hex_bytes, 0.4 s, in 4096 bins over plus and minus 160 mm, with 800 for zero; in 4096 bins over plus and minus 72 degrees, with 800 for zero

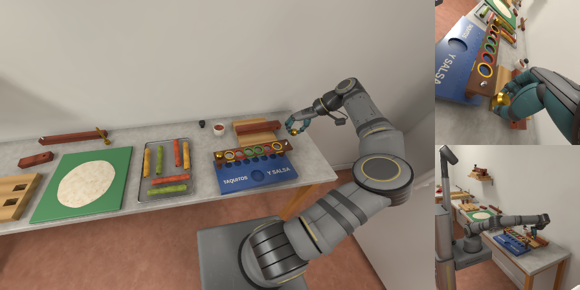R 310 492 488, 0 100 0, -98 0 22, 20, tips 13 22 104, 18 55 105, 4 54 105. Base. Head -10 50. Camera 629, 0 77 64, 100 0 0

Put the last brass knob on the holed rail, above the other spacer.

94D8D18127FF80064BF0C800800800800800800800800800800800800800800
